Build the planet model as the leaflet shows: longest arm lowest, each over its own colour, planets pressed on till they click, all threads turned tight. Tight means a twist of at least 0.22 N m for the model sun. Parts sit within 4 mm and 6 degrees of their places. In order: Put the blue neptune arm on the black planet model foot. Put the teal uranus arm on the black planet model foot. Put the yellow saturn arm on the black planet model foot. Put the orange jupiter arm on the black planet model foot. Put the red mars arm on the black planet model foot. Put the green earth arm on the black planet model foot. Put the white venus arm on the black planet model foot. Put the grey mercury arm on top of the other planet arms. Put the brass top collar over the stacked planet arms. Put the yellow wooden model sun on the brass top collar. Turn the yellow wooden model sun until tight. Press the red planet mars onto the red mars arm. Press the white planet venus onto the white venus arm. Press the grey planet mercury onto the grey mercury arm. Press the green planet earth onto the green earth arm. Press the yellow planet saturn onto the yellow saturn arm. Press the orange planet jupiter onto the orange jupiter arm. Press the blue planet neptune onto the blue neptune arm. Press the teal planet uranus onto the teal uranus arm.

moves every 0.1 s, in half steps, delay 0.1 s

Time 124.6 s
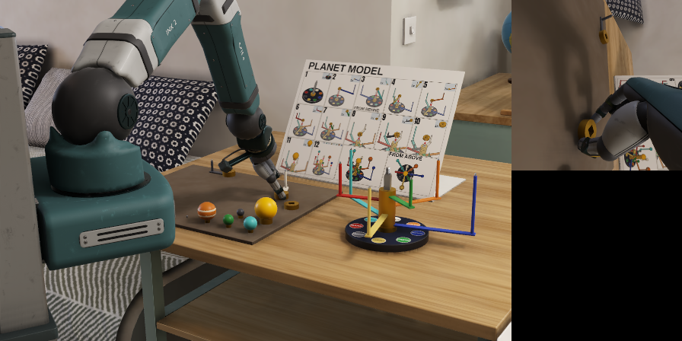C517 R511632652550586509483500598017t515524624i515567626m506544567e474511576

R495506493510472459500
R497504494509480469500
R498502496506490482500
hold
hold
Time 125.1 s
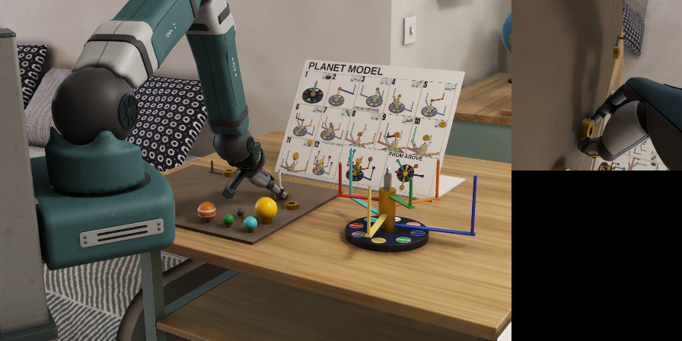C517 R510633652568568526464500593017t515524624i515567626m506544567e473514578

Rt500506499i501494498m500500501
R500496500t500511498i501489497
R504480496t501516496i502484495m500500499
R509462491500502498500m500500497
R516454481500504500500t501516496
R527452468500508500500i503484495m500500497
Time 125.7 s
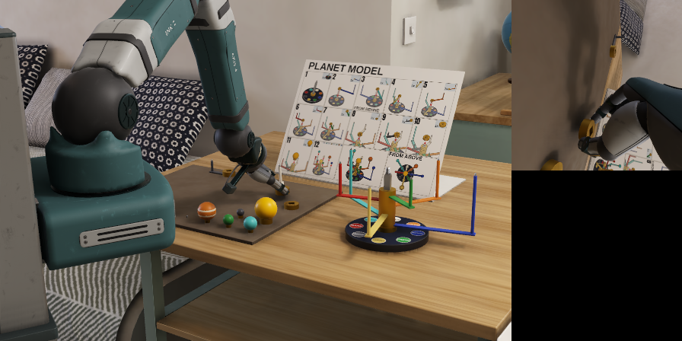C517 R511629651569568526464500593015t515525624i515566625m506544567e473510576

R540446456500510500500m500501498
R550438443500512500500
R557434435500516500500
R559432433500516500500
R561430434500516500500
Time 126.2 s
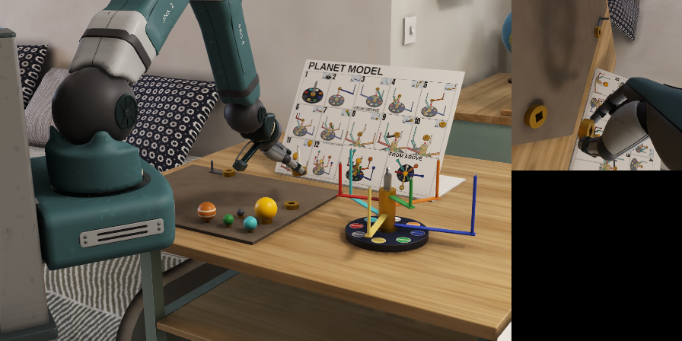C517 R522614639571568519474500596016t515525624i516566625m506545563e475497564

R561430432500516500500
R563434430500518500500
R565440428500518500500
R570456422498520500500
R574470419498522500500
